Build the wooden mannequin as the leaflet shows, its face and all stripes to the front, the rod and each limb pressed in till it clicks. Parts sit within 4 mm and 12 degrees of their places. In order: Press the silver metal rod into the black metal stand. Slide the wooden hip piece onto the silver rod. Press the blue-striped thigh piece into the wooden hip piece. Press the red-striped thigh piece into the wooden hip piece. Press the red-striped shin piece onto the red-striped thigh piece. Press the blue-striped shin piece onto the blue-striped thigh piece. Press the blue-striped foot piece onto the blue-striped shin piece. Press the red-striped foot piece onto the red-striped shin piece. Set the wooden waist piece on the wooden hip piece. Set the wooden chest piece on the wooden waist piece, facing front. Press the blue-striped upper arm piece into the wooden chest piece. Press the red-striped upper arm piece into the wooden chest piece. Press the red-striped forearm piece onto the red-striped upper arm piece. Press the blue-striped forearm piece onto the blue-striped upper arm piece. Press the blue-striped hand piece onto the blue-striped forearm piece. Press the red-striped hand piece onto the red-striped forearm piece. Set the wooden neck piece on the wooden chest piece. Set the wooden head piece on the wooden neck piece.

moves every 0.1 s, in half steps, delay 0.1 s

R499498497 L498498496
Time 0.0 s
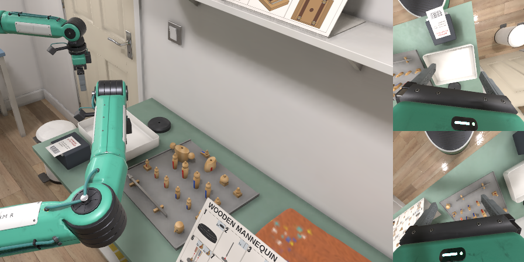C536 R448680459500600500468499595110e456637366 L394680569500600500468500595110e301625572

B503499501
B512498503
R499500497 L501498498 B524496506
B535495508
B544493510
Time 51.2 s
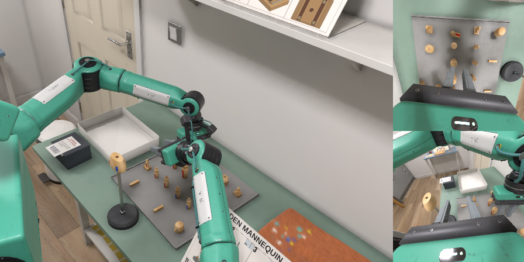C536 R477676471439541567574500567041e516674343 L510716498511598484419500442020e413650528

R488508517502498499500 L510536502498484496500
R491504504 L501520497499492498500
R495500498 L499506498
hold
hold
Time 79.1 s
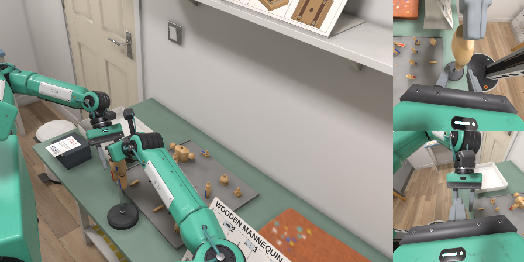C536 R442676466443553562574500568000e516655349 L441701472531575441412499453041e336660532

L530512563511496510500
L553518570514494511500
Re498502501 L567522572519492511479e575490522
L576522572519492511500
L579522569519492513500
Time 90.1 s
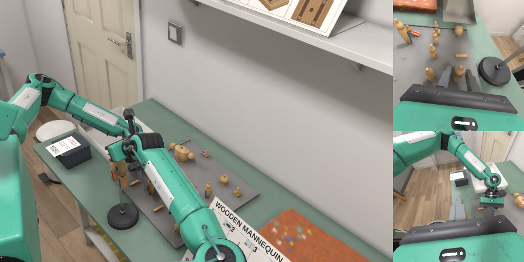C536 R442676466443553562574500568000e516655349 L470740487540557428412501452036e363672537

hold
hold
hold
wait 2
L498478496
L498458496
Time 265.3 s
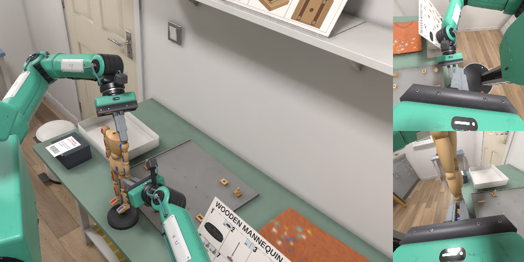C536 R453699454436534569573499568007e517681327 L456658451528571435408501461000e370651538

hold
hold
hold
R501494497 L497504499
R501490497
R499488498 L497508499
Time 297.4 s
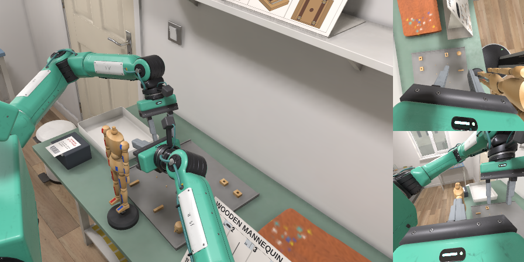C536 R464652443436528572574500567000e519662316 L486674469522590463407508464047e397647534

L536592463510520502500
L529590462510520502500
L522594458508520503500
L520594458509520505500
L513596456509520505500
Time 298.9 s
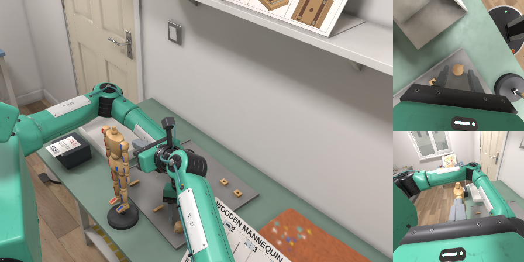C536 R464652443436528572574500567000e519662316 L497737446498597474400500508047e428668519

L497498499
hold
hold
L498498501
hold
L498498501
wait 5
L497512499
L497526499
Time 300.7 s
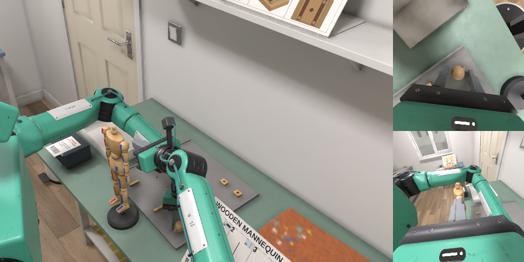C536 R464652443436528572574500567000e519662316 L497746446498597474400500509047e428673519

hold
L499498498
L499498498500500500460
L499498498500500500460
L497498499500500500461
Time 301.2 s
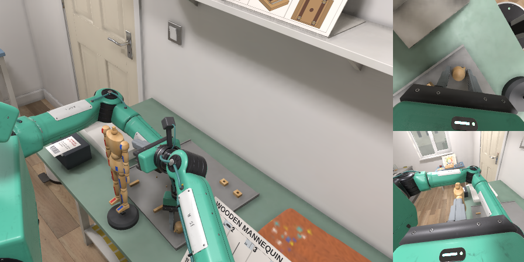C536 R464652443436528572574500567000e519662316 L497747446498597474400500509032e428673519

hold
hold
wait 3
L499478498
L498456501
L497434508
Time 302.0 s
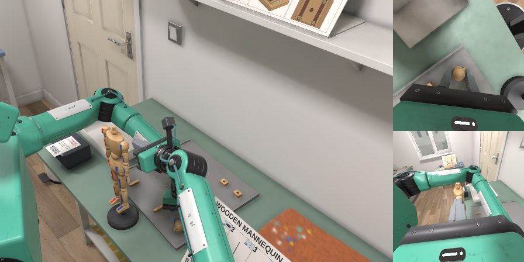C536 R464652443436528572574500567000e519662316 L497744446498597474400500509031e428673519

L494422516e490456511
L491412528
L485404538502498499500
L480400542
L477398544
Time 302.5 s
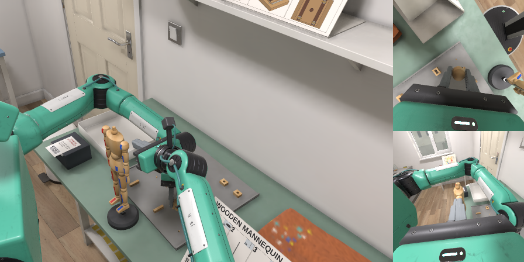C536 R464652443436528572574500567000e519662316 L494722453499597475400501508031e423662523

L474400543
L470402540500498500500
L467402538e459460517
L463400535e460458514
L459400530501498502500e461460512
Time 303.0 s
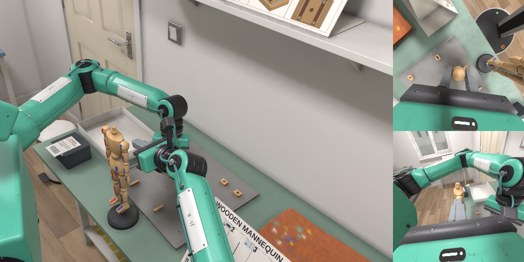C536 R464652443436528572574500567000e519662316 L487696464500597474400502506031e411651529

L457400527e462462509
L453402522
L451402519
L446404517500498500500
L444404513
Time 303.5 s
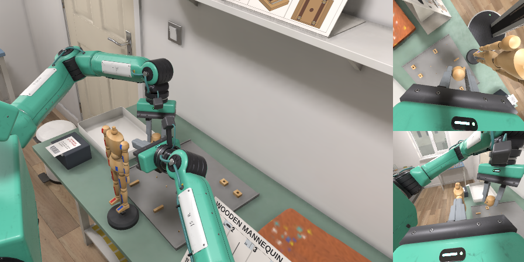C536 R464652443436528572574500567000e519662316 L474668471500597475400502505031e397640532

L440406508e463466502
L438408505503498501500
L439420498
L440434491
L448458484
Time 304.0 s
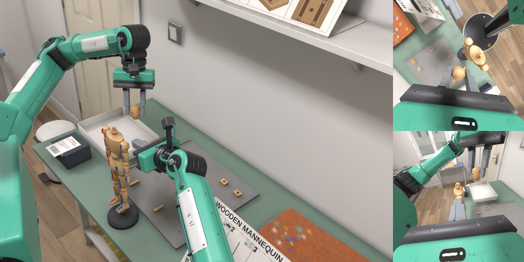C536 R464652443436528572574500567000e519662316 L459648472501597476400502504031e389634533

L459480479
L471502476
L479514474
L488512484
L494504492
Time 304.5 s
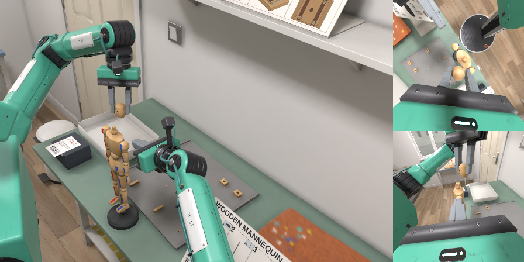C536 R464652443436528572574500567000e519662316 L451646467500597476400501504031e385633533

hold
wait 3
L500498496
hold
hold
hold
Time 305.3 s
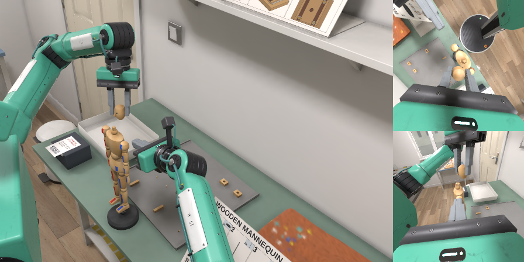C536 R464652443436528572574500567000e519662316 L451647467500597475400501504031e385633533

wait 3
L490504483500498500500
L480508467e497494499
L477508465
L482504471
L490502483
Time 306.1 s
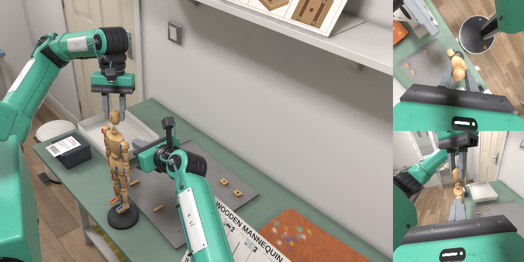C536 R464652443436528572574500567000e519662316 L447648462501597476400501503031e385632533

hold
hold
hold
hold
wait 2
L498502496
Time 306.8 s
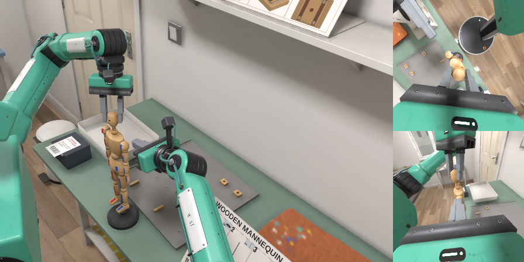C536 R464652443436528572574500567000e519662316 L447649461501597475400501503031e385632533

L498506496
L496506497
L496506497
L498504496
L499504498
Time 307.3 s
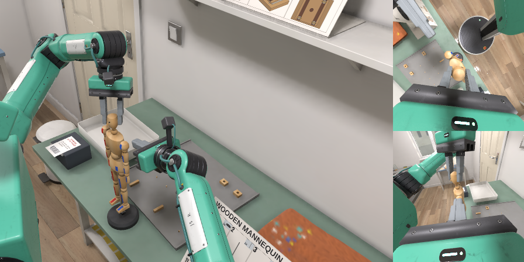C536 R464652443436528572574500567000e519662316 L447650461501597475400501503031e384632533

L499502498
hold
hold
L498498496
L498502496
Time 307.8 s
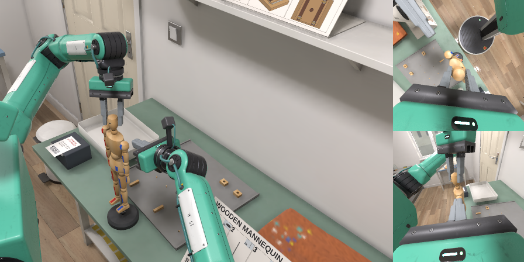C536 R464652443436528572574500567000e519662316 L447651461501597475400501503031e384633534

L498508496
L498508496
L499504498
L499500498502500499515
hold
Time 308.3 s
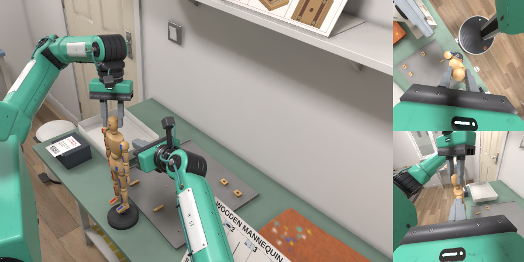C536 R464652443436528572574500567000e519662316 L447653461501597476400501503044e384633534

hold
hold
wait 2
L499480503
L499462507
L497452508
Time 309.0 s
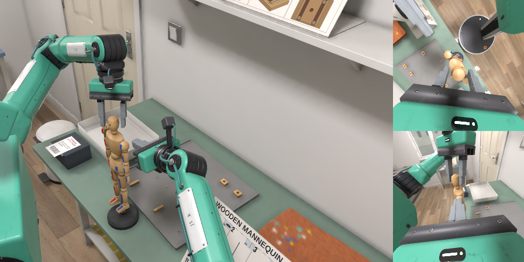C536 R464652443436528572574500567000e519662316 L447650461501597476400502503046e385632533

L494454507e500482496
L483458501e494482496
L466464494e486486498
L442470481e476492500
L426472471e470492501
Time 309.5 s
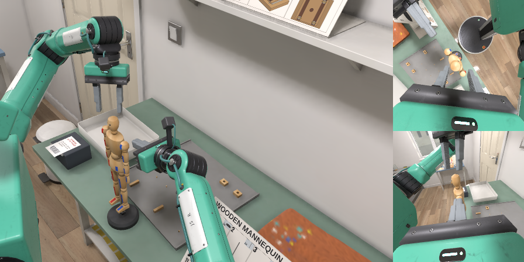C536 R464653443436528572574500567000e519662316 L442640462501597476400502503046e381628533

L421476469e467490500
L429480471
L445486477
L461490483
L478492491
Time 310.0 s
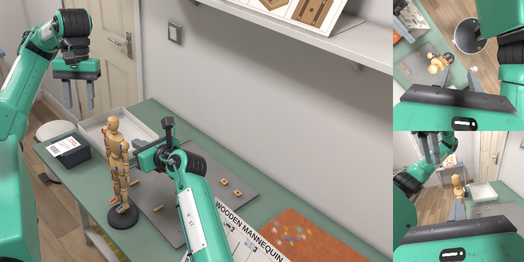C536 R464652443436528572574500567000e519662316 L425635456501597476400502503046e374626533

L490496494
hold
hold
hold
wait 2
R498498496500500500540
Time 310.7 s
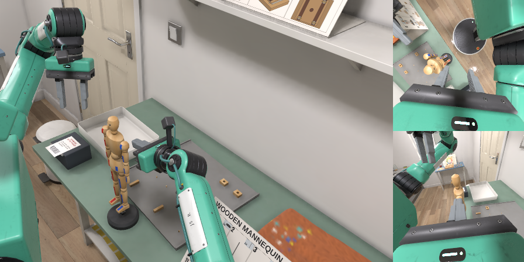C536 R464652443436528572574500567000e519662316 L423635455501597476400502503046e374626533

R498498496500500500540
R498498496500500500540
R499498498500500500540
R499498498500500500539
hold
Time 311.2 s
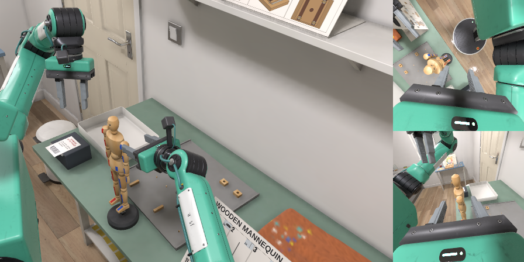C536 R464652443436528571574500567072e519662316 L423635455501597476400502503046e374626533

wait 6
R498500496
hold
R498498496
hold
R498498496
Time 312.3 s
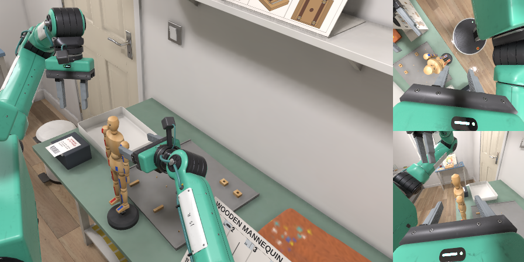C536 R464652443436528571574500567080e519662316 L423635455501597476400502503046e374626533

hold
hold
hold
hold
hold
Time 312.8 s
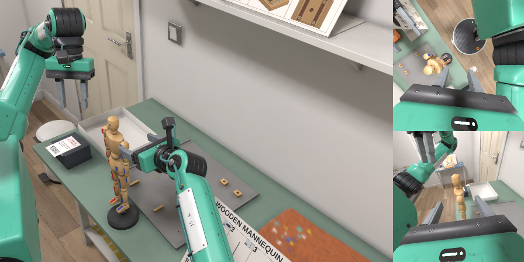C536 R464652443436528571574500567080e519662315 L423635455501597476400502503046e374626533

done
